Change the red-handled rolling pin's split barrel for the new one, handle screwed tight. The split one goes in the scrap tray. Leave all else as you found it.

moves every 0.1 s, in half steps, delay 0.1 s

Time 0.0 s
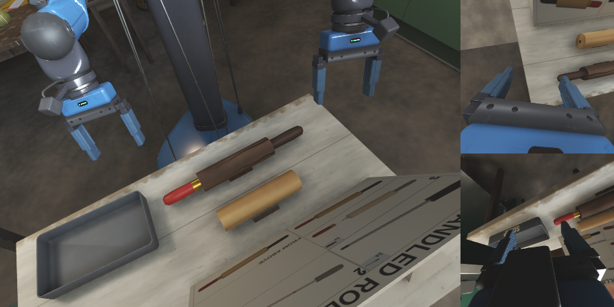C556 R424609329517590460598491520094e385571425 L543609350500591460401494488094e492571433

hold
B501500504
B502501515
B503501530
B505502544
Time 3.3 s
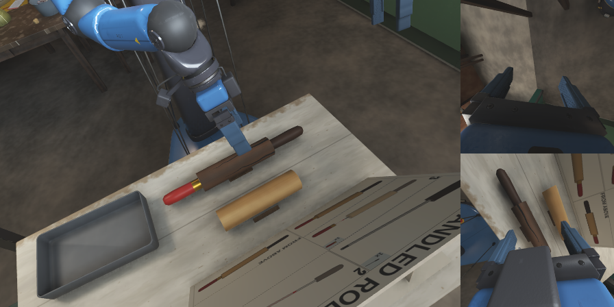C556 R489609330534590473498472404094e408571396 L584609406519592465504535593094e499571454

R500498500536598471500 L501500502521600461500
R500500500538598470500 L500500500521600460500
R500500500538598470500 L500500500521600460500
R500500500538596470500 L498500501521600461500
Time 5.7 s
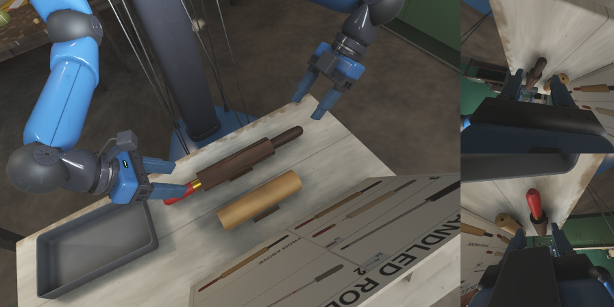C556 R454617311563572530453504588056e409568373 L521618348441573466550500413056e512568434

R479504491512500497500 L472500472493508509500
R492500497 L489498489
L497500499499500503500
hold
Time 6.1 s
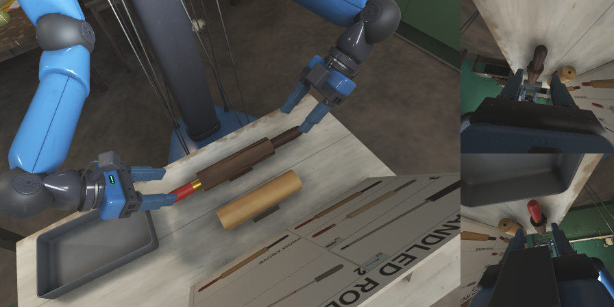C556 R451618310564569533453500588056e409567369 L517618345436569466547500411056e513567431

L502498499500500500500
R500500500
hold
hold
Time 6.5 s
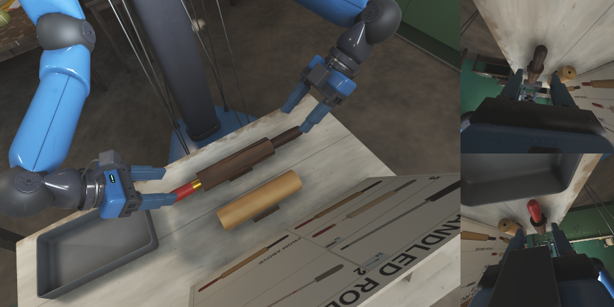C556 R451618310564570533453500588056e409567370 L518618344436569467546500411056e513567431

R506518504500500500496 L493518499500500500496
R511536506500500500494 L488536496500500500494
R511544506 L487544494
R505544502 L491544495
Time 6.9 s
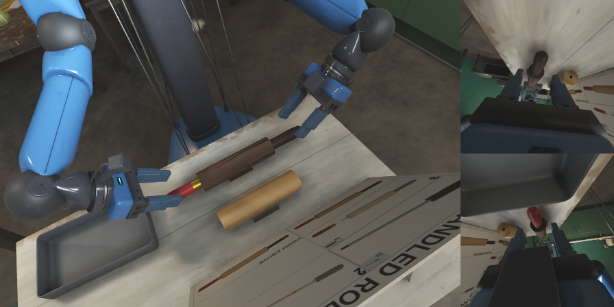C556 R453624311564569534453500588051e409566369 L515624344436569467546500411051e513566430

R503538501 L497538497
R501528502 L500526500
R499514503 L499514503
hold
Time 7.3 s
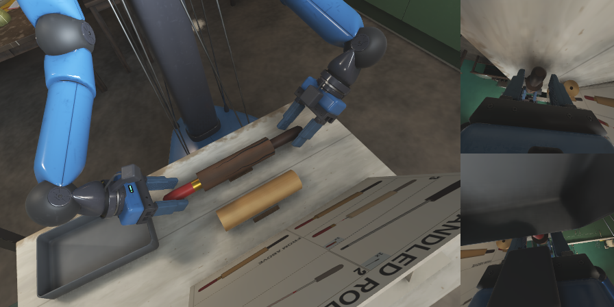C556 R453631311564569533453500588050e410566368 L515631343436569467546500411050e514566429

hold
R500498500500502500460 L500498500500500500460
R500500500502500499460 L500500500500500500460
R500500500500500500460 L502500499500500500460
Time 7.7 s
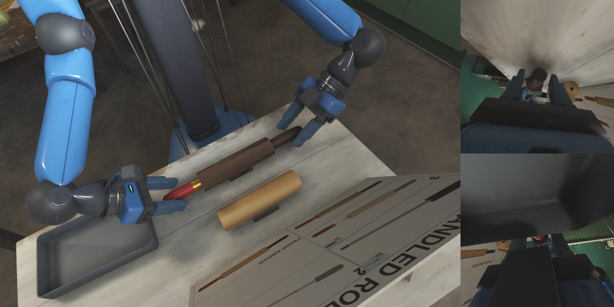C556 R453631311564569534454500589050e410566368 L515631343436569467546500411050e514566429

hold
R500500500500500500460 L500498500500500500460
R500500500500500500465 L498498501500500500466
hold
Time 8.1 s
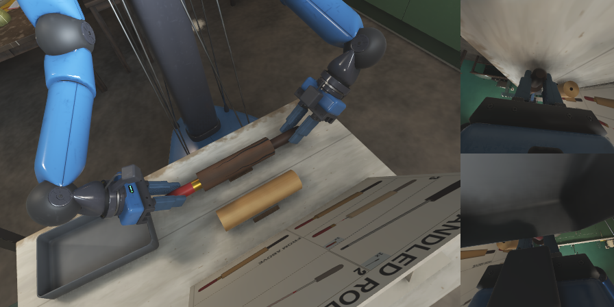C556 R453631311564570533454500589025e410566368 L515631343436569467547500412025e514566429

hold
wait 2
R500484500 L500484500
R500466500 L500468500
R503452501491500495500 L501452502
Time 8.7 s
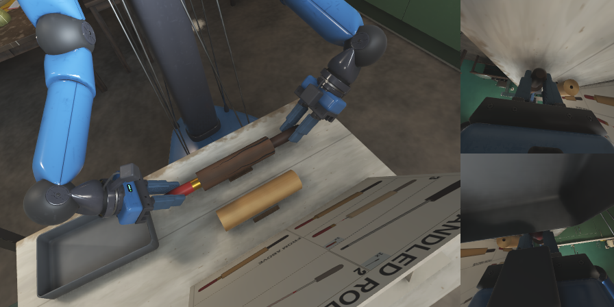C556 R453627311564570533454500589025e409566369 L515627343436569467546500411025e513566429

R503444501483500490500 L501444504
R503446501473500487500 L501446502
R503452501467500483500 L501454502
R502460499467500481500 L503460501
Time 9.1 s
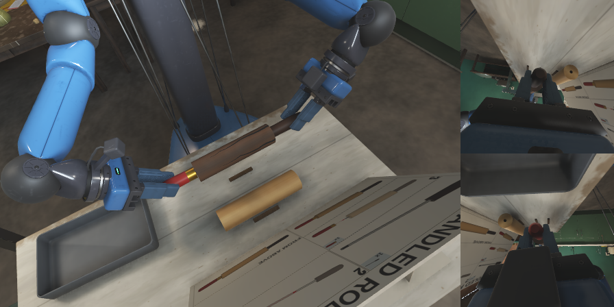C556 R453616311570568521455520587025e408569379 L516616343436569466546499411025e512567431

R504464499467500481500 L503466501
R504466499467500483500 L503468501
R502468499467500483500 L501470502
R503472501467500481500 L501472502
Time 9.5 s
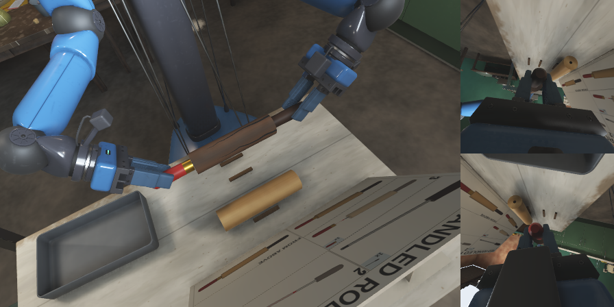C556 R454610311577563506458543580025e407570386 L516610343436569466547500411025e512567432

R503476501467500481500 L503476503
R503480501469500482500 L503480501
R502482499469500482500 L503482501
R502484499467500483500 L503484501
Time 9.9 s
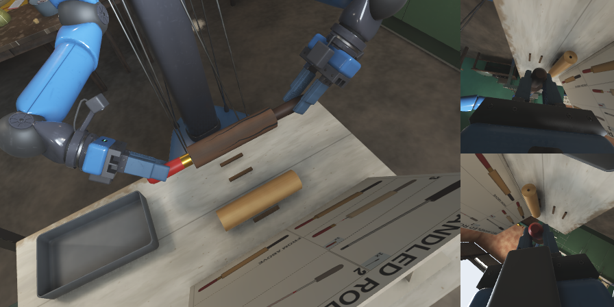C556 R455604311586550490467569564025e407571396 L517605344436570467547500411025e512567431

R503486501467500483500 L503488501
R503490501467500483500 L501490502
R503494501469500482500 L501494502
R503496501469500482500 L501496502
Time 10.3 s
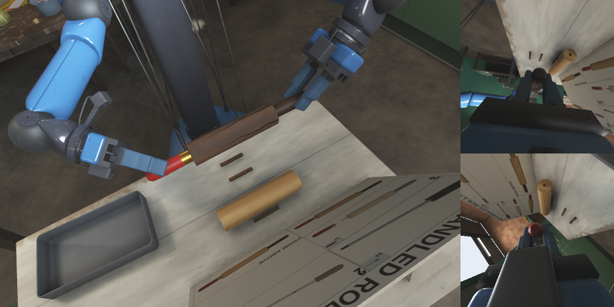C556 R455602311592535480477587544025e408571402 L517603344437570467547500412025e513567431

R503498501468500480500
R501498502470500480500 L500498500
R501496502470500480500 L500498500
R503496501470500480500
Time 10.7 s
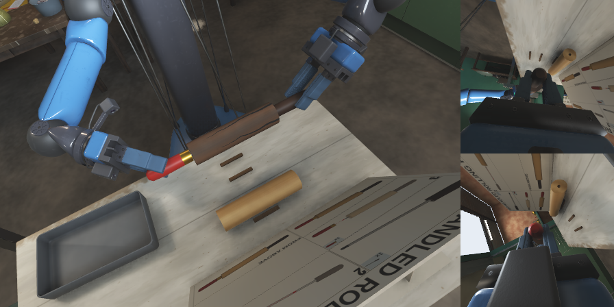C556 R455602311595516474490597521025e408571403 L517603344437570467546500411025e513567431

R502498499470500480500 L501500502
R500498500475502480500
R501496502480502482500
hold
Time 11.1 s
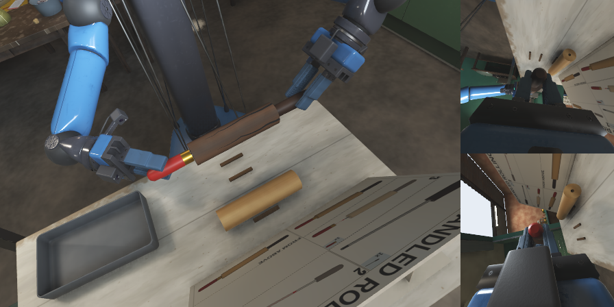C556 R456602311596499472502600501025e408571400 L518603344437570467546500411025e513567431

R500496500500500494500
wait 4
R501496502
hold
hold
L500498500500500500520
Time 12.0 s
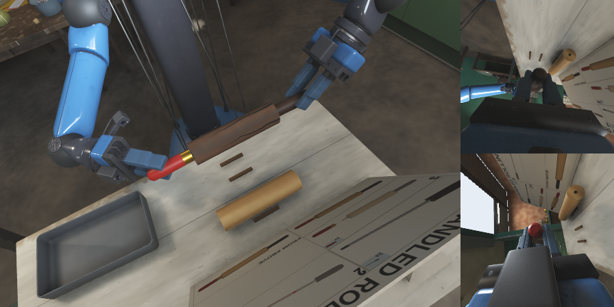C556 R456602311596498472503600500025e408571400 L518603344436570467547500411025e513567431

hold
hold
L498500501
hold
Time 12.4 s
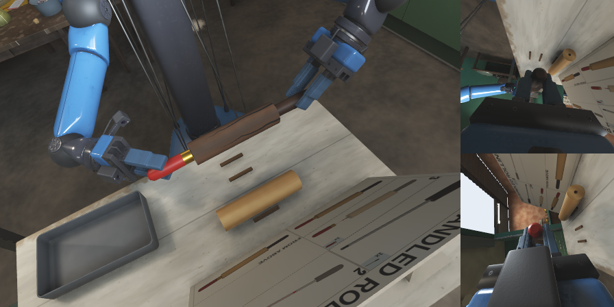C556 R456602311596497472503600500025e408571400 L518603344436570467546500411032e513567431

hold
L500500500498500501500
L496500500495500509500
L492498497490500519500
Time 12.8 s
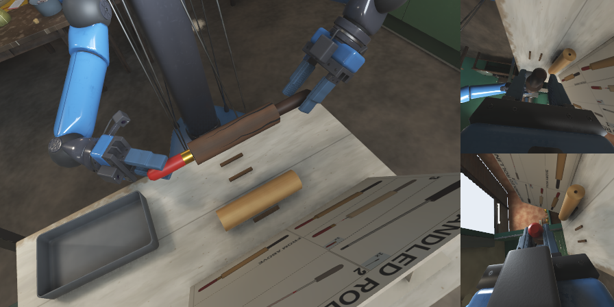C556 R456602311596497472503600500025e408571400 L517603344434567466546500411045e513567432

L489498494487500527500
L486498493485500532500
L487500494483500533500
L487498494481500533500
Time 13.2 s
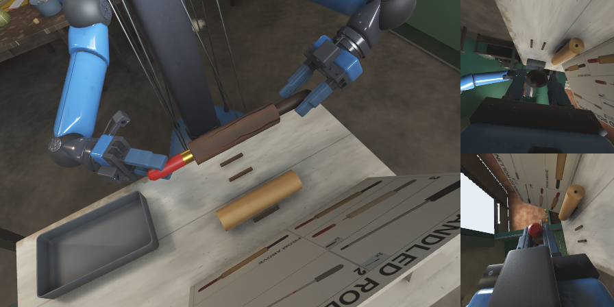C556 R456602311596497472503600500025e408571400 L515603342423550460546501411045e514567431

L487498494481500533500
L487498494483500533500
L488498496483500533500
L490496496483500533500
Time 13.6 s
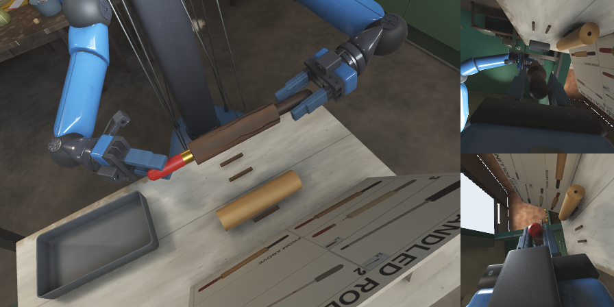C556 R456602311596497472503600500025e408571400 L512602341413519455546500411045e518565428

L492498497488500529500
L495498498489500522500
L496498500494500511500
hold
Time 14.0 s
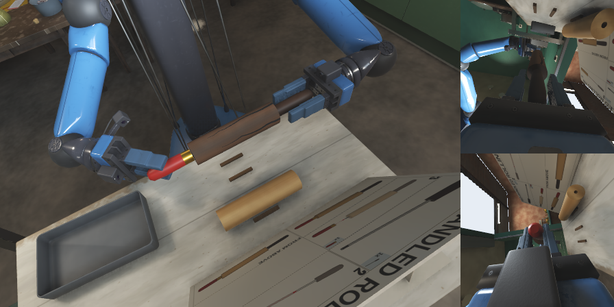C556 R456602311596497472503600500025e408571400 L510602340411501454546500411045e521563424

L498498501498500501500
hold
L500500500
hold
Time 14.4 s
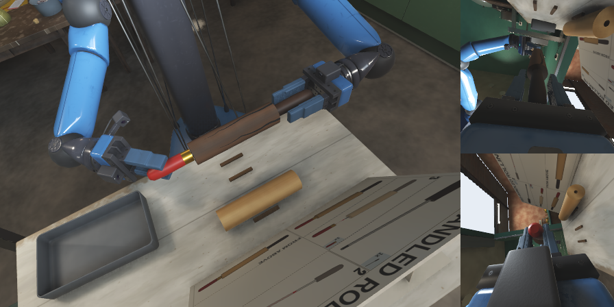C556 R456602311596497472503600500025e408571400 L510602340411500454546499411045e521562423

hold
L501498502502500499497
L501498502497500497500
L501498502468500485500
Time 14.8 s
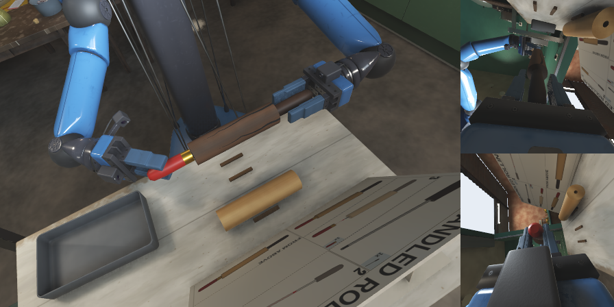C556 R456602311596497472503600500025e408571400 L510602340411500454546500411045e521563424

L501498502441500470500
L500500500430500463500
L500500500427500462500
L500498500427500462500
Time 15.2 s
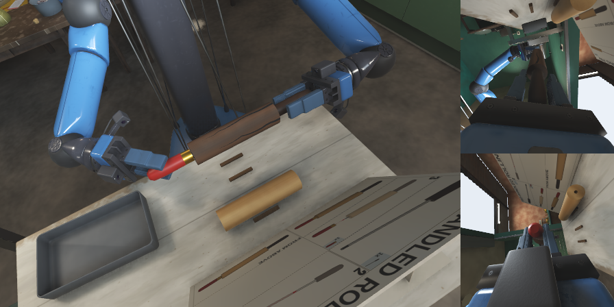C556 R456602311596497472503600500025e408571400 L511602340411500454539445426042e521563424

L500500500432500465500
L501500502457500478500
hold
L498498501497500499500
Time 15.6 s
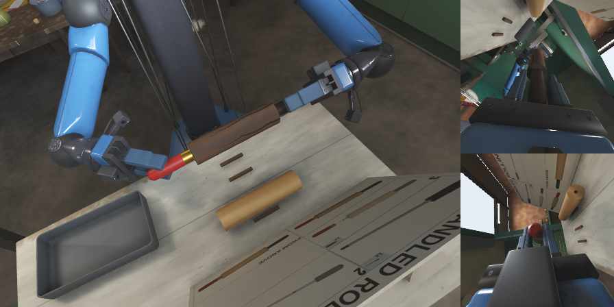C556 R456602311596497472503600500025e408571400 L511602340411500454527419448042e521563424

L498498501500500500460
L500500500500500500460
L500500500500500500460
L500498500500500500465
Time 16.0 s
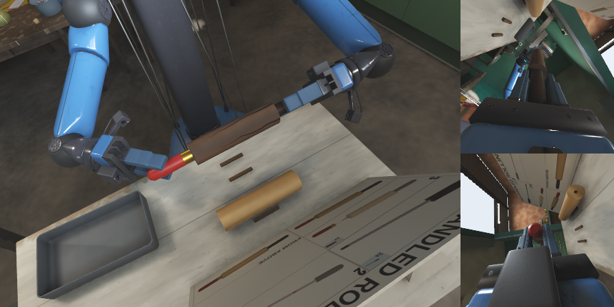C556 R456602311596497472503600500025e408571400 L511602340411500454527418449026e521563423

hold
hold
L499500503508500503500
L499500503543500522500
R500496500500500496500 L500500500578500540500
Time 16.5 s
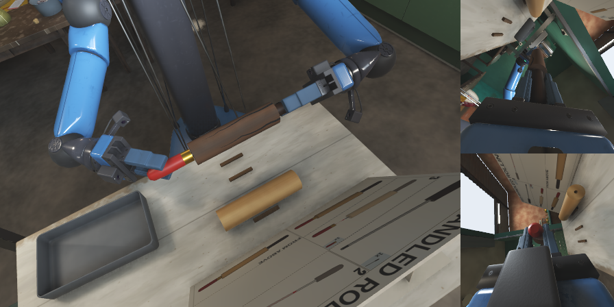C556 R456602311596497472503600501025e408571400 L511602340412500453530423443026e521563424

R500496500 L500498500594500547500
L500498500597500550500
L498500501597500550500
L498500501597500550500
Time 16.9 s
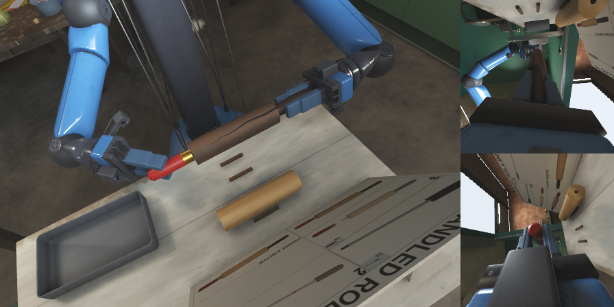C556 R456602311596497472503600500025e408571400 L511602340411500454546492412026e521563424

L499500503597500550500
L500498500597500550500
L500498500597500550500
L500500500597500550500
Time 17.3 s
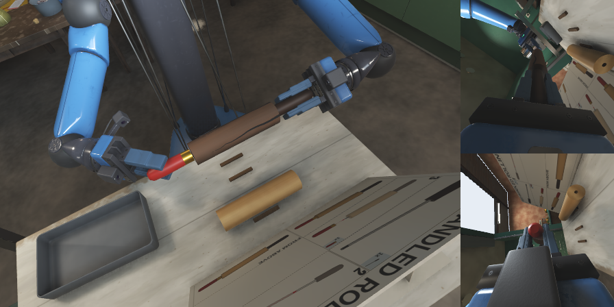C556 R456602311596497472503600500025e408571400 L511602340411500454534569436026e521562423

L498500501597498550500
L498498501597498550500
L500500500597498550500
L500500500597500550500
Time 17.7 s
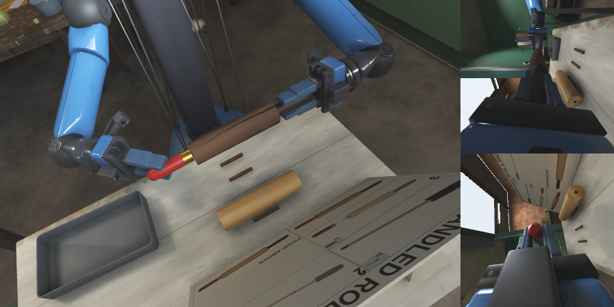C556 R456602311596497472503600500025e408571400 L511602340411500454499600502026e521563424

L500500500597500550500
L500500500597498550500
L498500501597498550500
L498498501599500549500
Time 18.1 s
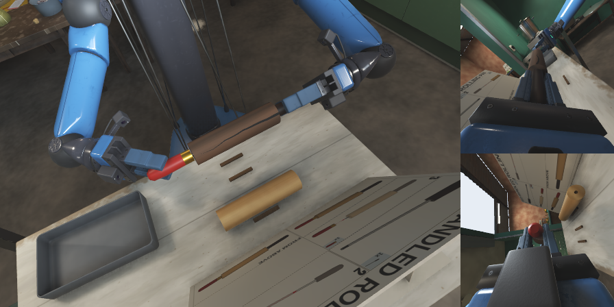C556 R456602311596497472503600500025e408571400 L511602340411500454465566567026e521563424

L500500500597500550500
L498500501597500550500
L500500500599500549500
L498500501596500548500
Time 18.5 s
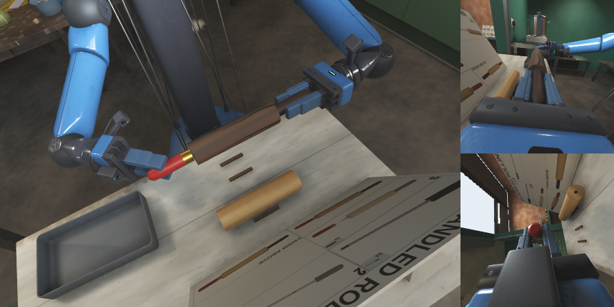C556 R456602311596497472503600500025e408571400 L511602340411500454454488588026e521562423

L498500501596500548500
L498500501599500549500
L498500501599500549500
L498500501597500550500
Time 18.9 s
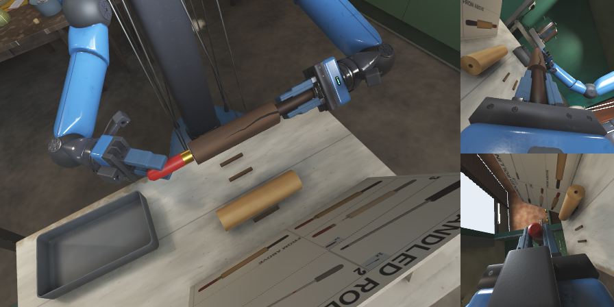C556 R456602311596497472503600500025e408571400 L511602340411500453473418551026e521563424

L498500501597500550500
L498498501591500545500
L498498501556500527500
L498500501521500509500
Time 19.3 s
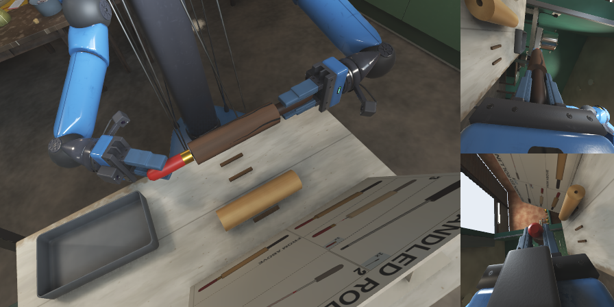C556 R456602311596497472503600500025e408571400 L511602340412500453507401486026e521563424

hold
hold
L499500498499500498516
hold
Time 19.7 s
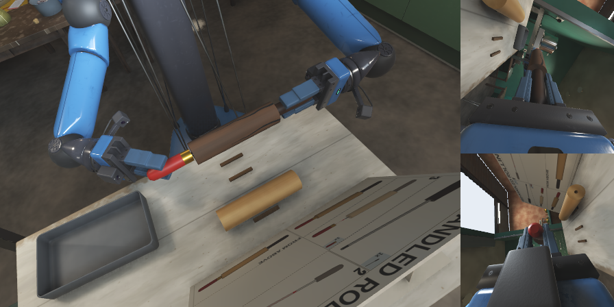C556 R456602311596497472503600500025e408571400 L511602340412500453509402483026e521563424

hold
hold
L499498503492500497500
L499498503460500479500
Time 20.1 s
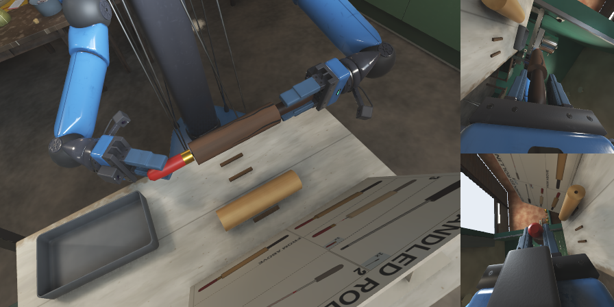C556 R456602311596497472503600500025e408571400 L511602340412500453508402484042e521563424

L500500500422500460500
L500500500405502452500
L500498500403502450500
L500498500403500450500
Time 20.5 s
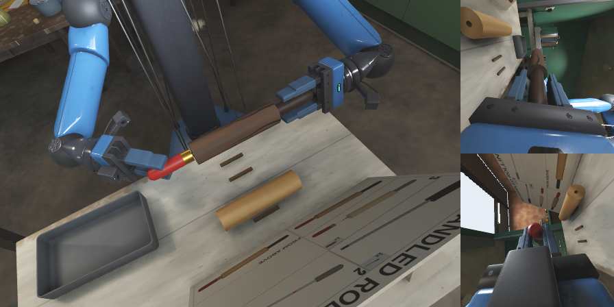C556 R456602311596497472503600500025e408571400 L511602340411500454483407531042e521563423

L501500502403500450500
L501500502403500450500
L500498500403500450500
L498498501403500450500
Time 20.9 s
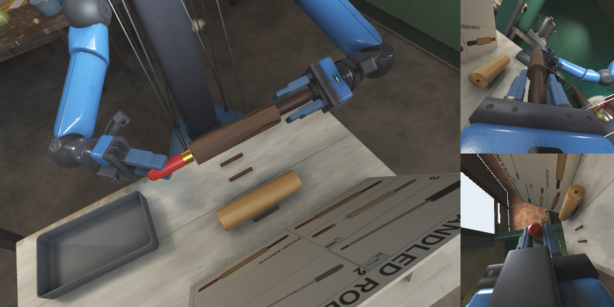C556 R456602311596497472503600500025e408571400 L511602340411500454455473585042e521563424

L498500501403500450500
L500500500403500450500
L500498500403500450500
L501498502402502449500
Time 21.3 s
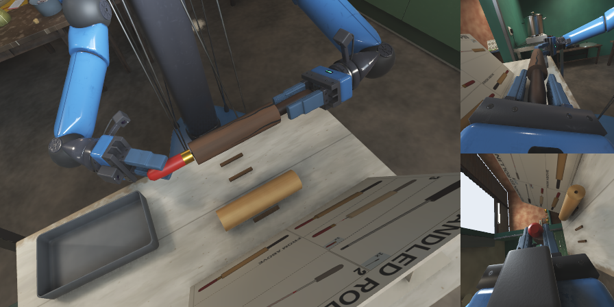C556 R456602311596497472503600500025e408571400 L511602340412500453461554575042e521563424

L501500502402502449500
L500500500403500450500
L498498501403500450500
L498498501403500450500
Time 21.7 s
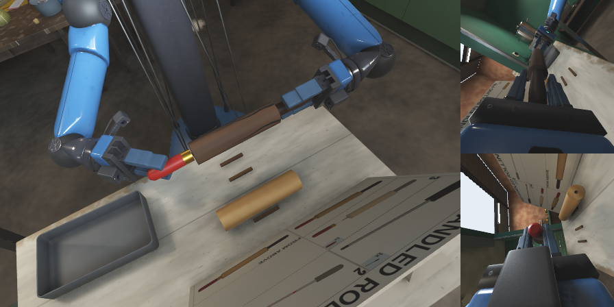C556 R456602311596497472503600500025e408571400 L511602340412500453493599515042e521563424

L500500500403500450500
L500500500403500450500
L501498502403500450500
L501498502405500450500
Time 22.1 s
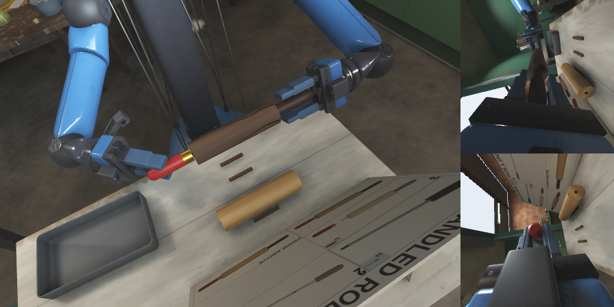C556 R456602311596497472503600500025e408571400 L511602340412500453529578445042e521563424

L500500500404500448500
L498500501402500449500
L498500501403502450500
L500500500403502450500
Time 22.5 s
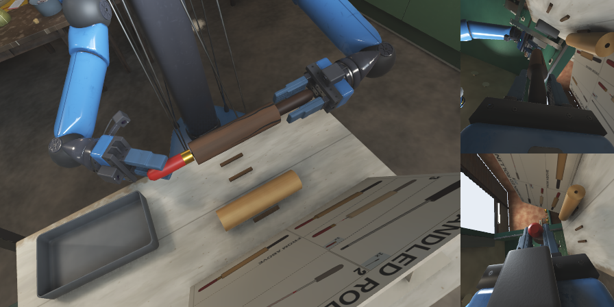C556 R456602311596497472503600500025e408571400 L511602340412500453547506412042e521563424

L500498500403500450500
L501498502403500450500
L501500502411500454500
L500500500443500471500
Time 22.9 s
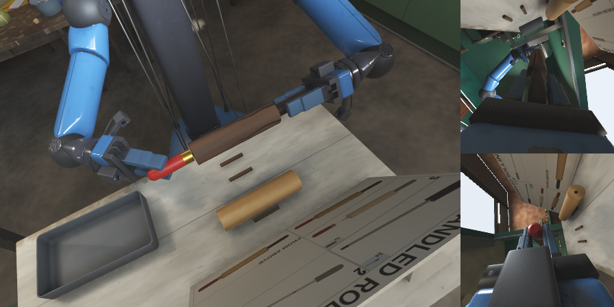C556 R456602311596497472503600500025e408571400 L511602340411500454533431436042e521563424

hold
hold
L499498503500500500460
L499498503500500500460
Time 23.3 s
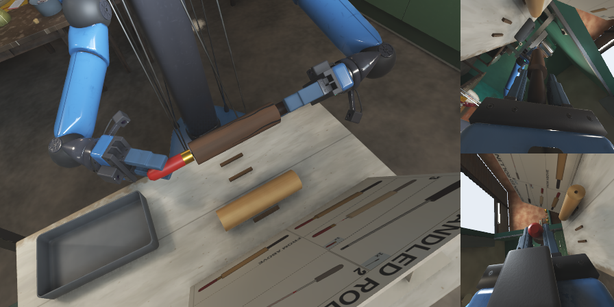C556 R456602311596497472503600500025e408571400 L511602340411500454527419449042e521563424

L500500500500500500460
L500500500
hold
L500498500500500500473
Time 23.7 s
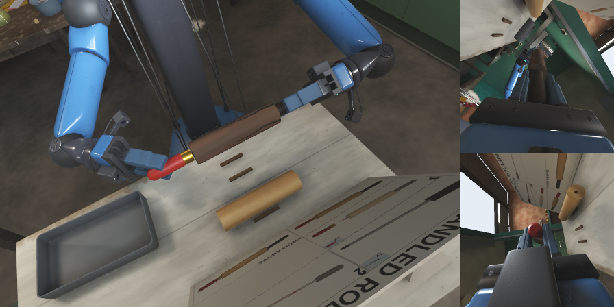C556 R456602311596497472503600500025e408571400 L511602340411500454527418449026e521563424

L500498500508500503500
L498498501541500522500
L499500503578500540500
L500498500595500548500
